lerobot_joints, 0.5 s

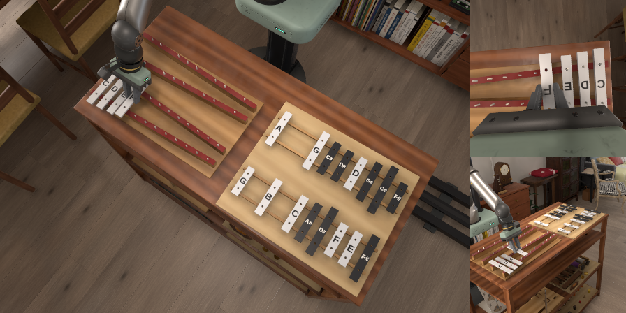R joints 28 37 25 96 -21 32 4, 652 -87 945, 33 2 -94, 3 -100 -1, 22. Torso joints 521. Base. Camera 900 503 1942, -26 -21 -94, -59 81 -2
{"j1.pos": 27.7, "j2.pos": 37.2, "j3.pos": 25.0, "j4.pos": 95.9, "j5.pos": -20.6, "j6.pos": 31.8, "j7.pos": 4.4, "grip.pos": 20, "t1.pos": 521.2, "forward.pos": 0.0, "left.pos": 0.0, "turn_left.pos": 0.0}

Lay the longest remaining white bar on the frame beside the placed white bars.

{"j1.pos": 28.2, "j2.pos": 38.1, "j3.pos": 24.3, "j4.pos": 96.5, "j5.pos": -21.2, "j6.pos": 29.7, "j7.pos": 3.9, "grip.pos": 12, "t1.pos": 521.3, "forward.pos": 0.0, "left.pos": 0.0, "turn_left.pos": 0.0}
